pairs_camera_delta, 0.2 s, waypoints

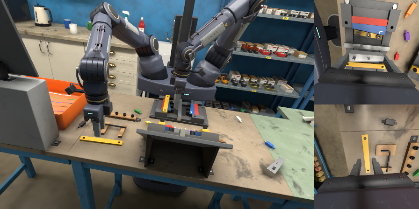R -204 88 633, -10 85 52, 7 -52 85, 33. L 94 -25 840, -10 84 53, -13 51 -85, 100. Base. Camera 487, 10 -85 -52

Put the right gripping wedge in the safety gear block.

R: position x=+1 y=+0 z=+0 | L: position x=+1 y=+0 z=+0 grip=-10
